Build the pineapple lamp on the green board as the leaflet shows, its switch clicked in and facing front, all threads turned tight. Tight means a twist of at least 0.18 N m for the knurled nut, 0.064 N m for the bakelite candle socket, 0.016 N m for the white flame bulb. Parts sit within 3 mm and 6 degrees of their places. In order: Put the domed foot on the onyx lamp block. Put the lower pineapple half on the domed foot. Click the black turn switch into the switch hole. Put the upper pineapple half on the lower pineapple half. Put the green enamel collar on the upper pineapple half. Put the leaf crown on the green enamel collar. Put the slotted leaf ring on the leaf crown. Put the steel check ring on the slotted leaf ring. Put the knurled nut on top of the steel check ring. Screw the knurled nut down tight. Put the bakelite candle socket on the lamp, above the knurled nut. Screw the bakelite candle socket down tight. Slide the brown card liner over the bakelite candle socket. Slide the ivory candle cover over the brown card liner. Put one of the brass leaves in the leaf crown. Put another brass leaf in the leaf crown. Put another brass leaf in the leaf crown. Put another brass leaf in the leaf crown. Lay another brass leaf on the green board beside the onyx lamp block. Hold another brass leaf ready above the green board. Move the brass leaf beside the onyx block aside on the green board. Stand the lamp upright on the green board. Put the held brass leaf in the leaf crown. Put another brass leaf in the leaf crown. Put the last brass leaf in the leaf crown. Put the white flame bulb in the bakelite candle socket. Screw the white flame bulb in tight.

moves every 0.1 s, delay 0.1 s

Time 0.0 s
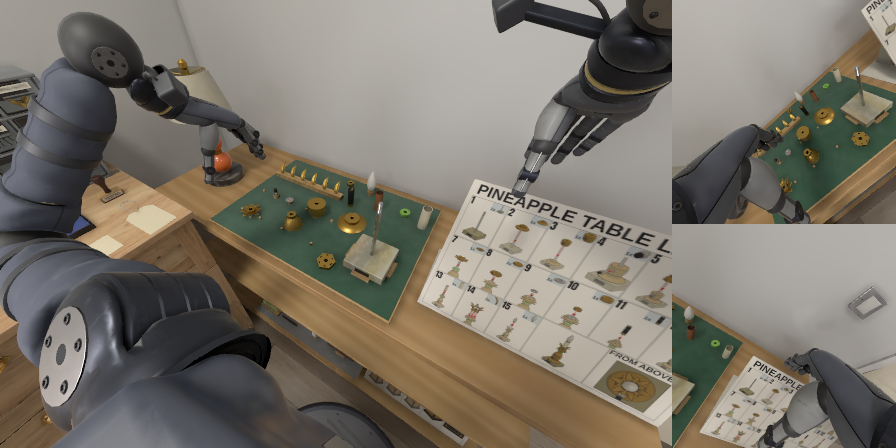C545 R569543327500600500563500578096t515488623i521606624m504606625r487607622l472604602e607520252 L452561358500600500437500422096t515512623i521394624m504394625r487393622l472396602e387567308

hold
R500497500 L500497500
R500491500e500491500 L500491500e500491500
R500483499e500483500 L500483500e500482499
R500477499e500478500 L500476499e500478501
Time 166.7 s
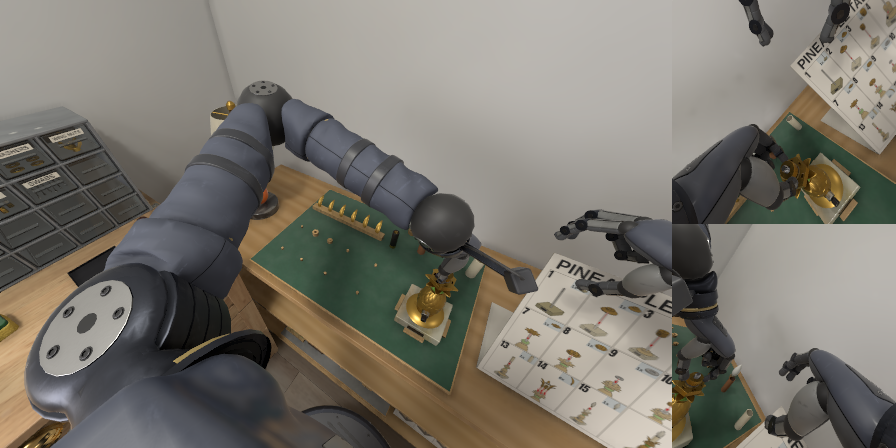C545 R591569308495586550492450586058t515510625i524583625m507584625r490540566l478539559e629569195 L557599321500600500422500437012t516472623i515433625m507456570r490458562l479459556e474535353

Li503514497
Lt496487497i504514496
Lt496486497i505515496
Lt496485497i504515496
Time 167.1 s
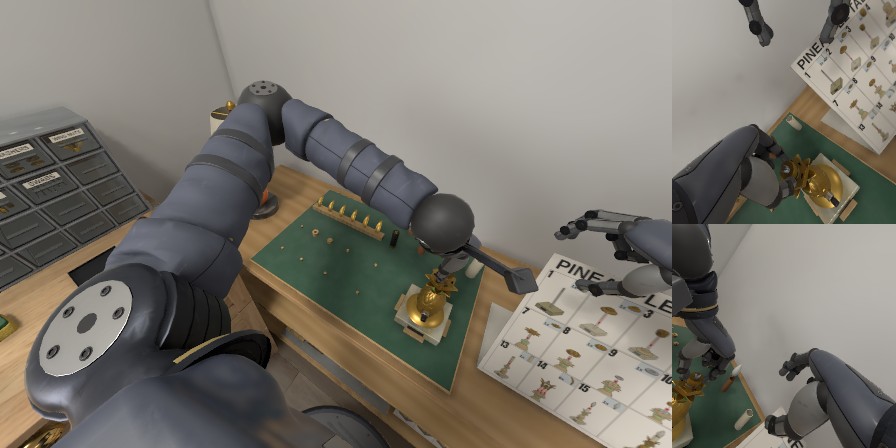C545 R591569308495586550492449586058t515510625i524583625m507584625r490540566l478539559e629569195 L557599321500600500422500437011t513471624i517434626m507456570r490458562l479459556e474535354

Lt497483497i503516496
Lt499483497i502516496
Lt501483497
Lt503484497i499515495
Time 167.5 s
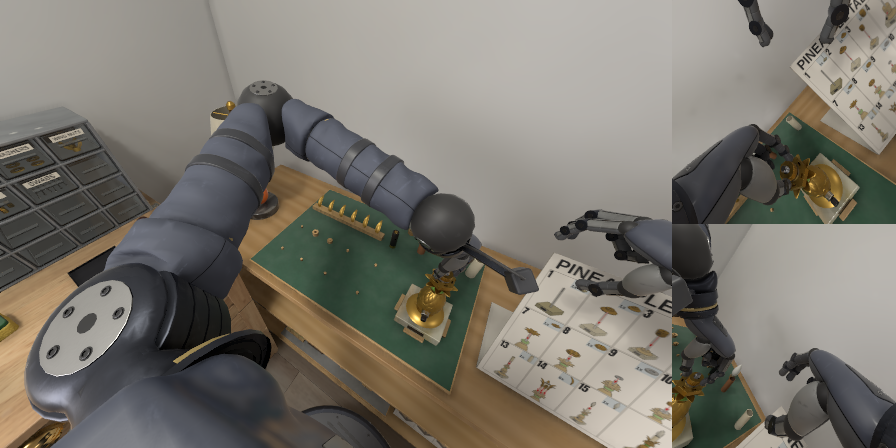C545 R591569308495586550492449586058t515510625i524583625m507584625r490540566l478539559e629569195 L557599321500600500422500437006t504468624i525438626m507456570r490458562l479459556e474535354

Lt496499500i504501500
Lt495501500i505498500
Lt497503500i503496500
Lt503506500i497493500
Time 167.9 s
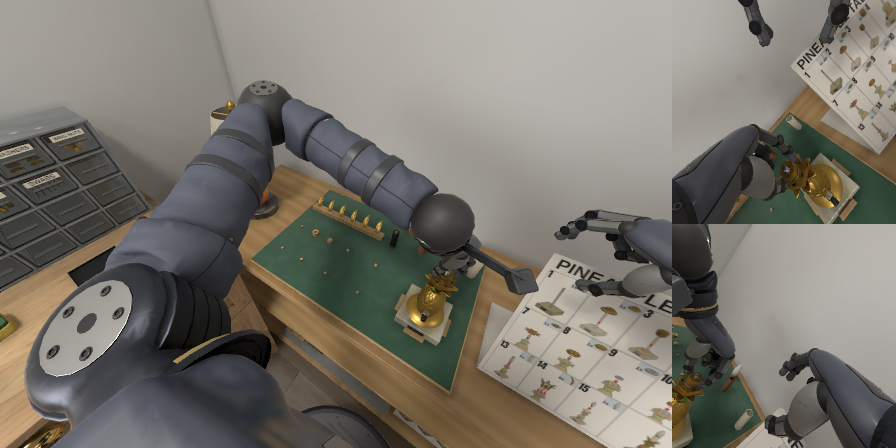C545 R591569308495586550492449586058t515510625i524583625m507584625r490540566l478539559e629569195 L557599321500600501422500437003t499466624i531440625m507456570r490458562l479459556e474535354

Lt511509500i489492500
Lt516508500i484493500
Lt514504500i487497500
Lt509497499i494504499
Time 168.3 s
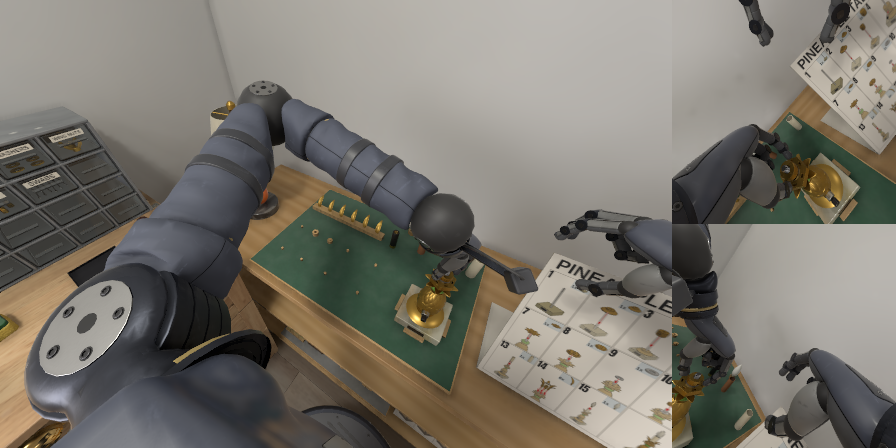C545 R591569308495586550492450586058t515510625i524583625m507584625r490540566l478539559e629569195 L557599321500600500422500437016t508474624i521431626m507456570r490458562l479459556e474535354

Lt503489498i499511498
Lt501485497i501515497
Lt497487497i502514497
hold
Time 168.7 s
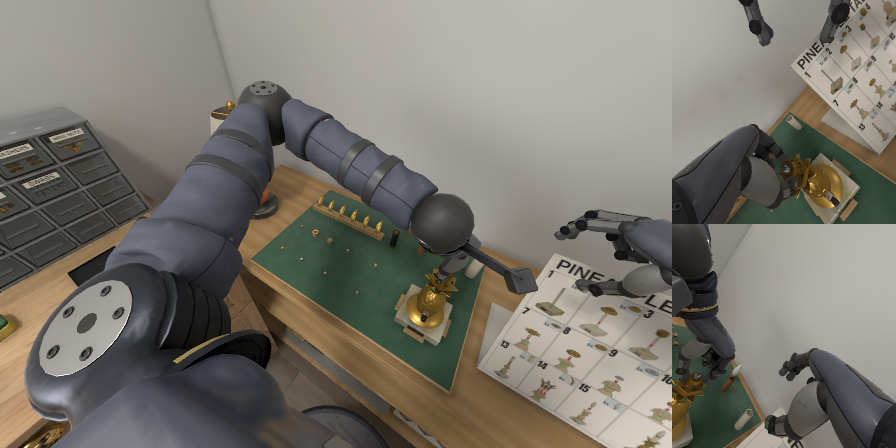C545 R591569308495586550492450586058t515510625i524583625m507584625r490540566l478539559e629569195 L557599321500600500422500437012t516471623i515434625m507456570r490458562l479459556e474535353

Lt497487497i504514496
Lt497486497i505514496
Lt496485497i505515496
Lt497484497i504515496
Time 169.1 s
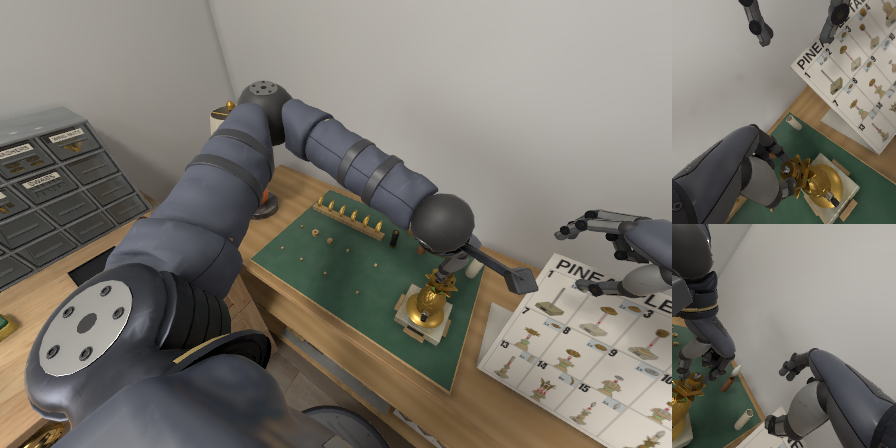C545 R591569308495586550492449586058t515510625i524583625m507584625r490540566l478539559e629569195 L557599321500600500422500437011t512471624i518434625m507456570r490458562l479459556e474535354

Lt498483497i503516496
Lt500483497i501516496
Lt502483497i499515496
Lt497498500i503502500
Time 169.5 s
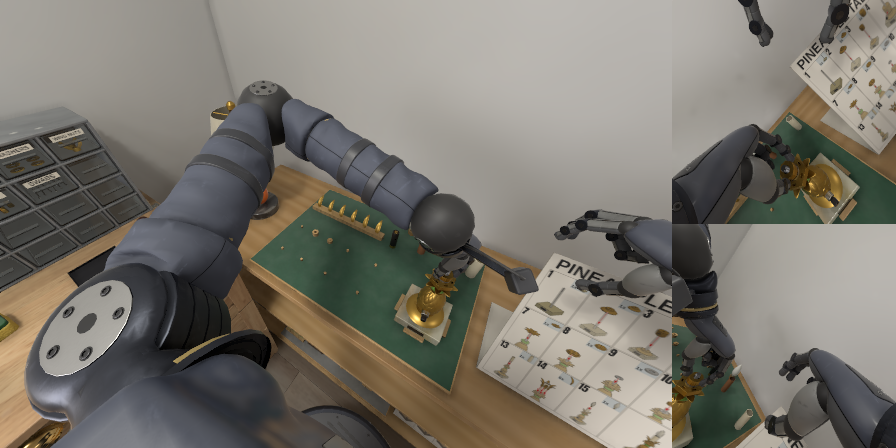C545 R591569308495586550492449586058t515510625i524583625m507584625r490540566l478539559e629569195 L557599321500600500422500437005t503467624i527439625m507456570r490458562l479459556e474535354

Lt495501500i504499500
Li504497500
Lt500504500i499495500
Lt508508500i492492500
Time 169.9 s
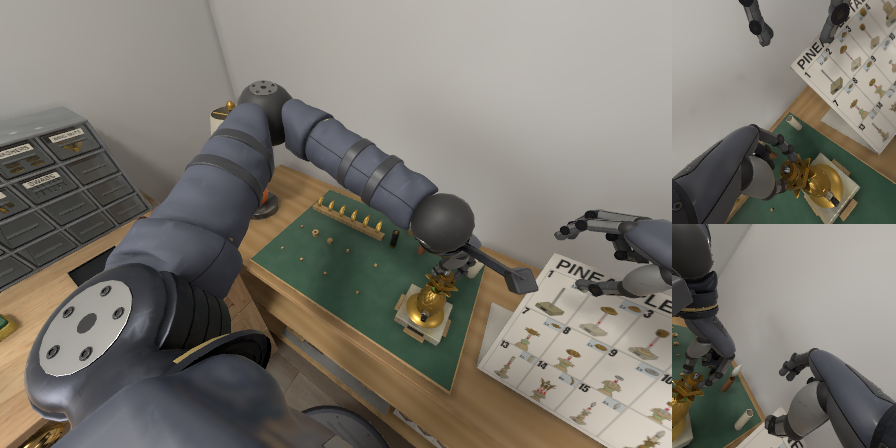C545 R591569308495586550492450586058t515510625i524583625m507584625r490540566l478539559e629569195 L557599321500600501422500437005t498467624i532439625m507456570r490458562l479459556e474535353

Lt515509500i486492500
Lt516506500i485495500
Lt511500499i491501499
Lt505492498i497509498
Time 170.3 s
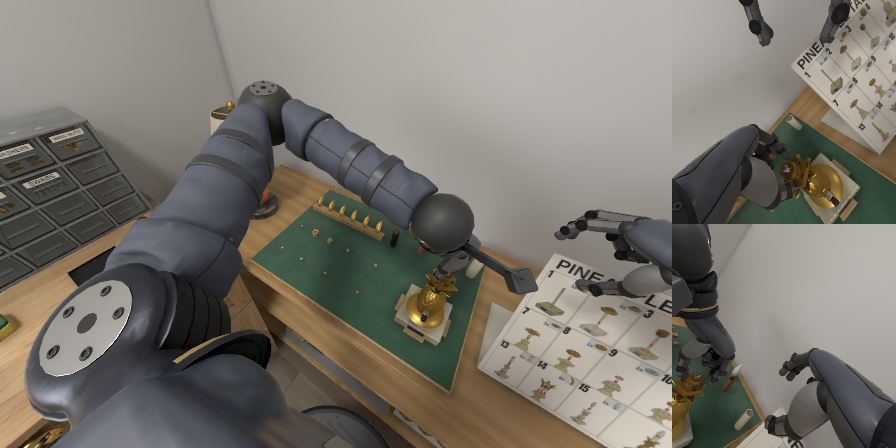C545 R591569308495586550492449586058t515510625i524583625m507584625r490540566l478539559e629569195 L557599321500600500422500437017t512475624i518430626m507456570r490458562l479459556e474535354

Lt501486497i501514497
Lt497486497i502515497
hold
Lt497487497i503514496
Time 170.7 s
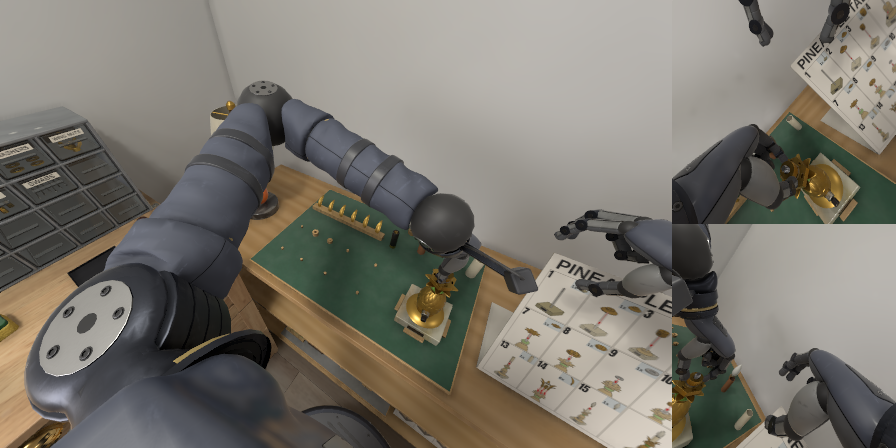C545 R591569308495586550492450586058t515510625i524583625m507584625r490540566l478539559e629569195 L557599321500600500422500437011t516471623i515434625m507456570r490458562l479459556e474535353

Lt497487497i504514496
Lt496485497i505515496
Lt496484497i505515496
Lt497483497i504516496
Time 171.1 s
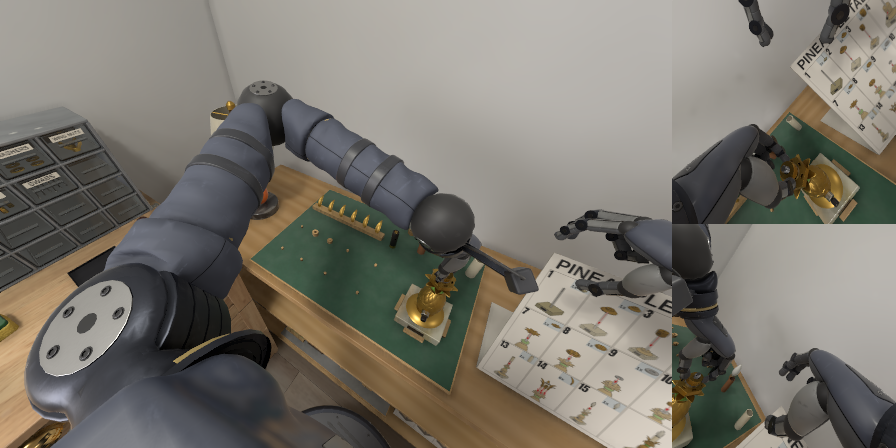C545 R591569308495586550492449586058t515510625i524583625m507584625r490540566l478539559e629569195 L557599321500600500422500437011t511471624i519434625m507456570r490458562l479459556e474535354

Lt499483497i502516496
Lt501483497i500516496
Lt497497500i504503500
Lt496499500i504500500
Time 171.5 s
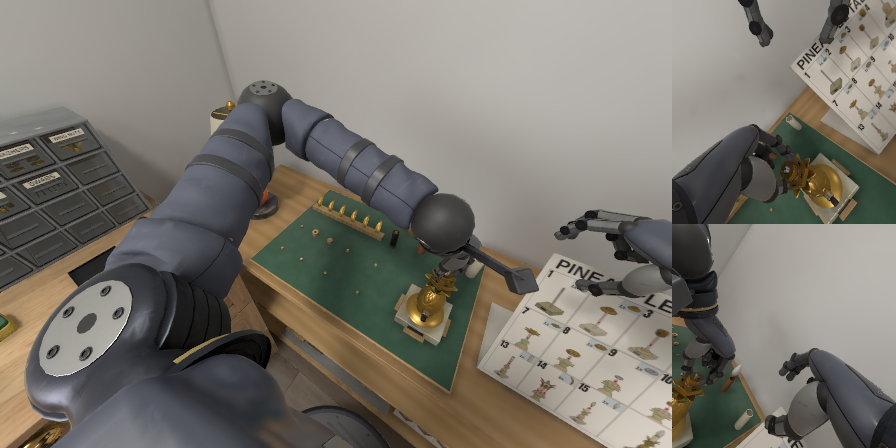C545 R591569308495586550492449586058t515510625i524583625m507584625r490540566l478539559e629569195 L557599321500600500422500437004t502467624i527439626m507456570r490458562l479459556e474535354

Lt495501500i504498500
Lt498503499i501496499
Lt505507500i496493500
Lt513509500i488492500
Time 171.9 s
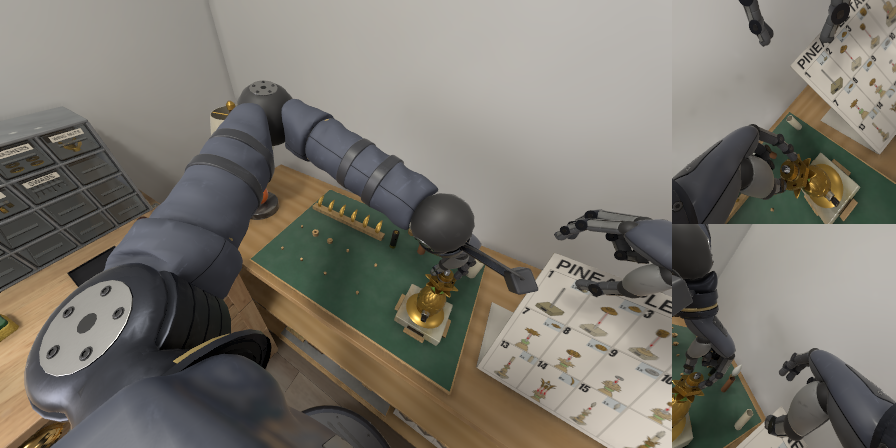C545 R591569308495586550492450586058t515510625i524583625m507584625r490540566l478539559e629569195 L557599321500600500422500437005t497467624i532438625m507456570r490458562l479459556e474535353

Lt517507500i485493500
Lt513502499i488498499
Lt507495499i495506499
Lt503488498i500513498
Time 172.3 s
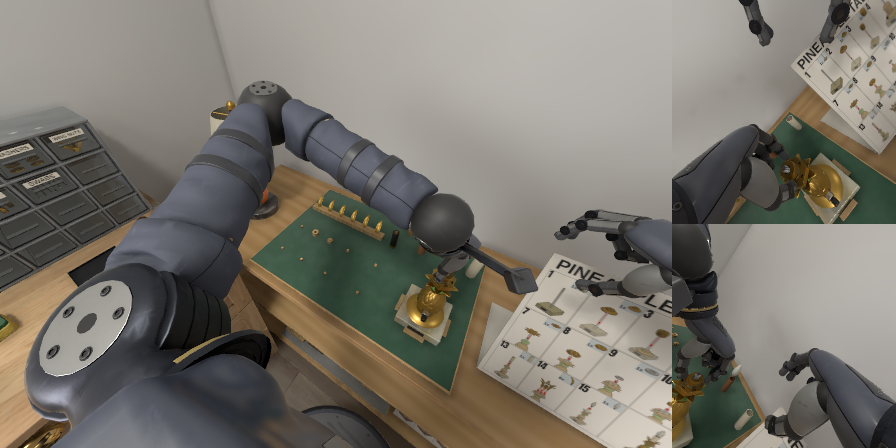C545 R591569308495586550492450586058t515510625i524583625m507584625r490540566l478539559e629569195 L557599321500600500422500437017t514475624i516430625m507456570r490458562l479459556e474535354

Lt501485497i502515497
Lt498487497i502514497
Lt497487497
Lt496487497i503514496
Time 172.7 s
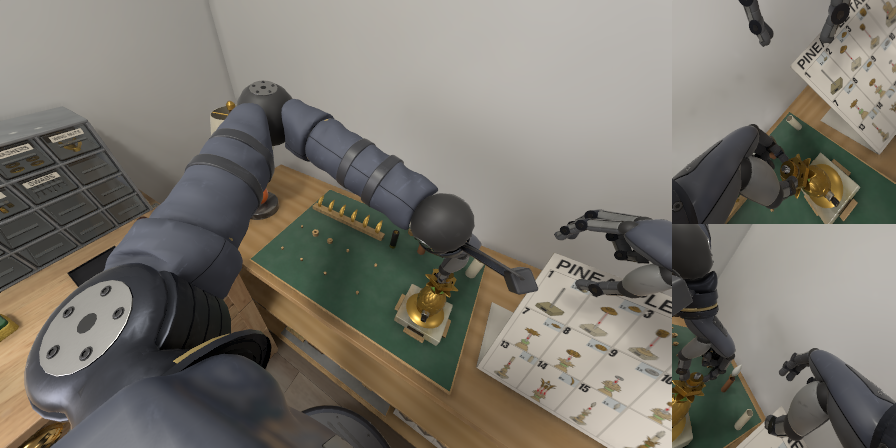C545 R591569308495586550492450586058t515510625i524583625m507584625r490540566l478539559e629569195 L557599321500600500422500437011t516471623i515434625m507456570r490458562l479459556e474535354

Lt496486497i505515496
Lt496485497i505515496
Lt497484497i504516496
Lt498483497i502516496
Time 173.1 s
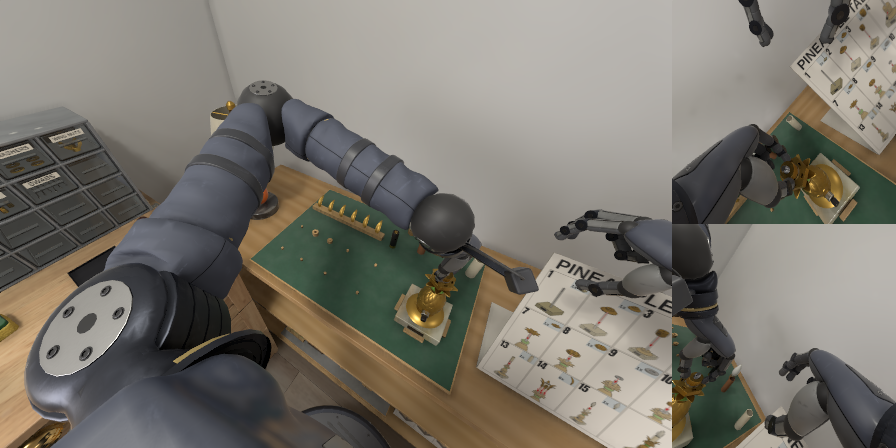C545 R591569308495586550492449586058t515510625i524583625m507584625r490540566l478539559e629569195 L557599321500600500422500437010t510470624i521435626m507456570r490458562l479459556e474535354

Lt500483497i501516496
Lt502483497i499515495
Lt497498500i504501500
Lt496501500i505498500
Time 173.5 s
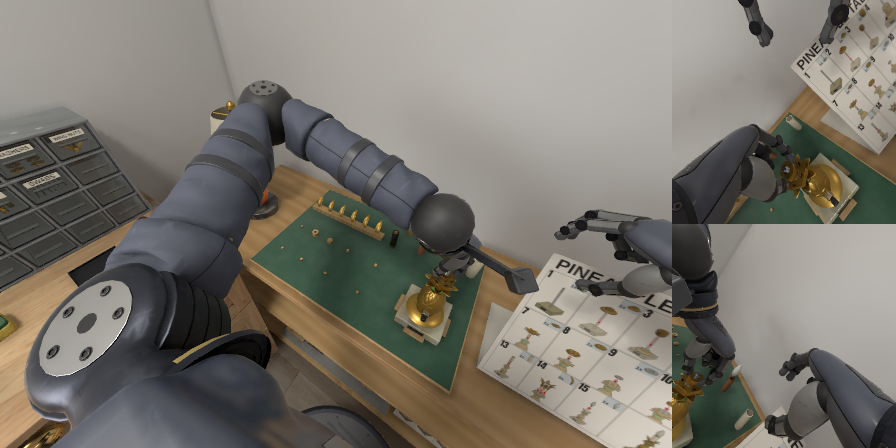C545 R591569308495586550492449586058t515510625i524583625m507584625r490540566l478539559e629569195 L557599321500600500422500437003t501466624i528440625m507456570r490458562l479459556e474535354

Lt497503500i504497500
Lt501506500i498494500
Lt509508500i490492500
Lt516508500i485492500
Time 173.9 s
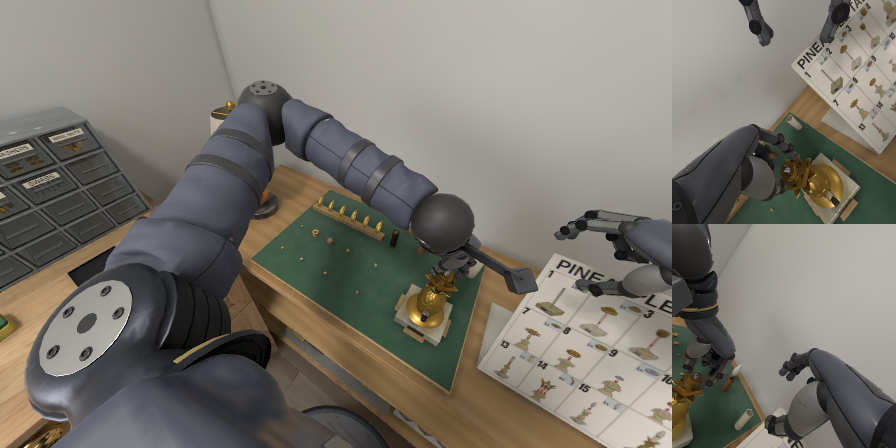C545 R591569308495586550492450586058t515510625i524583625m507584625r490540566l478539559e629569195 L557599321500600500422500437007t498468624i532437625m507456570r490458562l479459556e474535353

Lt515505500i486495500
Lt509499499i492502499
Lt504490498i498510498
Lt502485497i502516497
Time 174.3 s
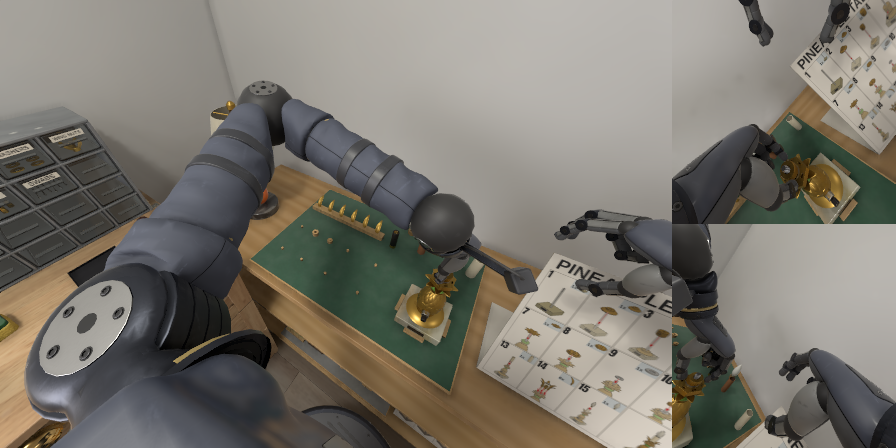C545 R591569308495586550492450586058t515510625i524583625m507584625r490540566l478539559e629569195 L557599321500600500422500437017t515475624i515430625m507456570r490458562l479459556e474535353

Lt498487497i502515497
hold
Lt497487497i503514496
Lt497486497i505514496
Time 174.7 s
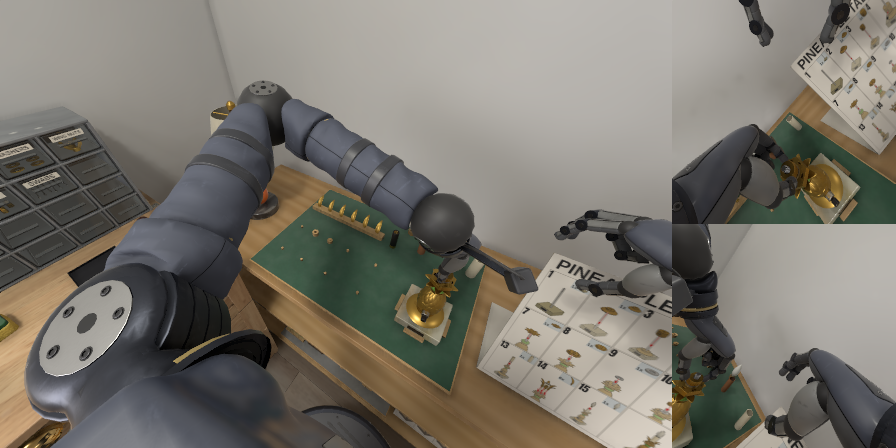C545 R591569308495586550492449586058t515510625i524583625m507584625r490540566l478539559e629569195 L557599321500600500422500437011t515471623i515434625m507456570r490458562l479459556e474535354

Lt496485497i505515496
Lt497484497i505515496
Lt498483497i503516496
Lt500483497i502516496
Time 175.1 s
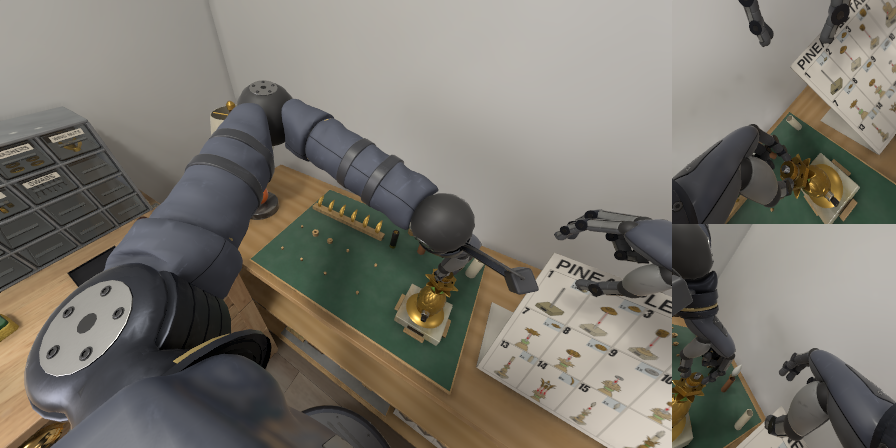C545 R591569308495586550492449586058t515510625i524583625m507584625r490540566l478539559e629569195 L557599321500600500422500437009t508470624i522435626m507456570r490458562l479459556e474535354

Lt502483497i500516495
Lt496497500i503503500
Lt496500500i504499500
Lt496502500i504497500
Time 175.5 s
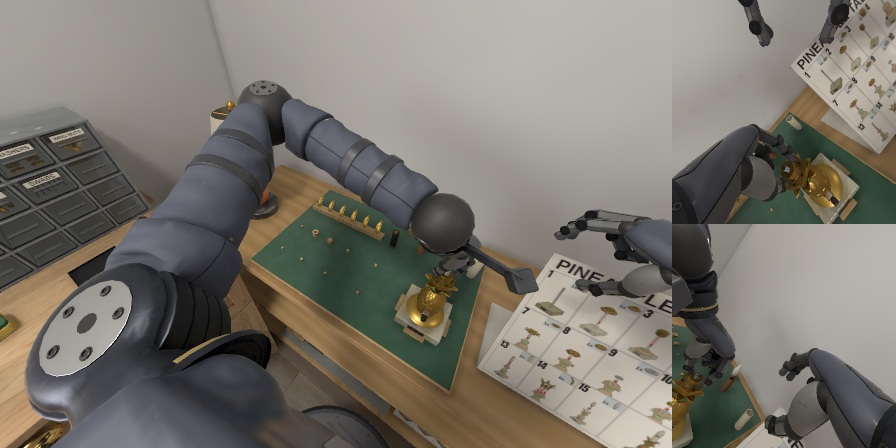C545 R591569308495586550492449586058t515510625i524583625m507584625r490540566l478539559e629569195 L557599321500600500422500437002t501465624i530441625m507456570r490458562l479459556e474535354

Lt499504500i500495500
Lt506508500i493492500
Lt514509500i486492500
Lt517507500i485494500
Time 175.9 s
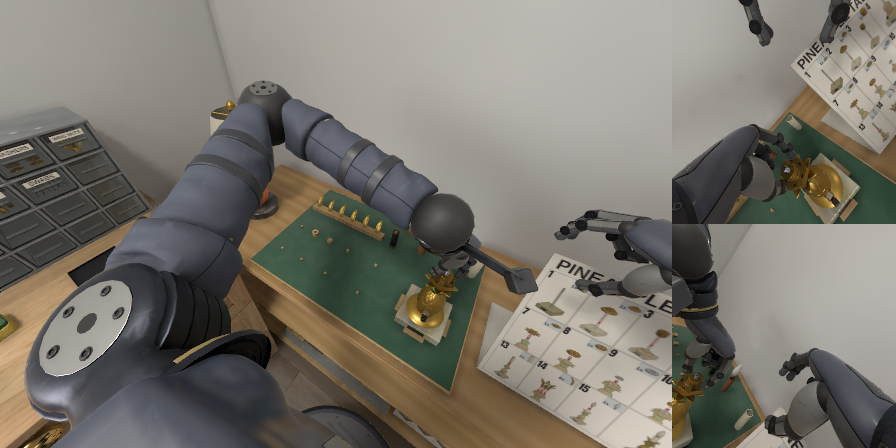C545 R591569308495586550492450586058t515510625i524583625m507584625r490540566l478539559e629569195 L557599321500600500422500437009t500470624i530435625m507456570r490458562l479459556e474535353

Lt512501499i490500499
Lt506493499i496507499
Lt502487497i501514497
Lt501485497i502515497
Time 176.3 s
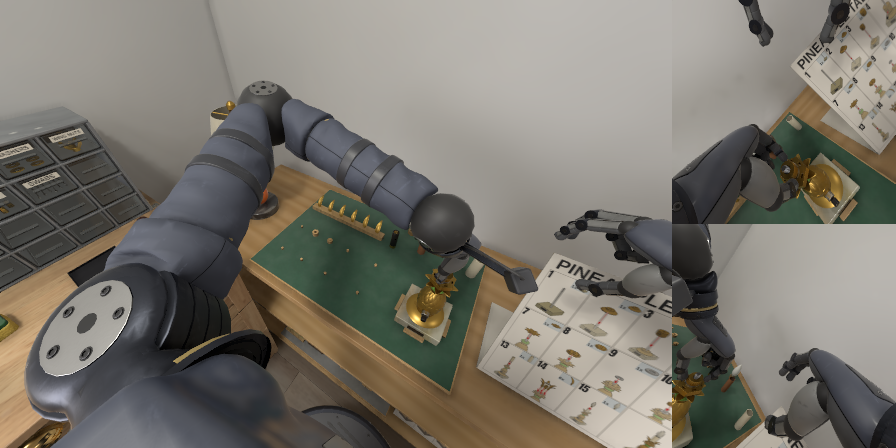C545 R591569308495586550492450586058t515510625i524583625m507584625r490540566l478539559e629569195 L557599321500600500422500437014t516473623i515432625m507456570r490458562l479459556e474535353

Lt497487497
Li503514497
Lt496487497i504514496
Lt496486497i504515496
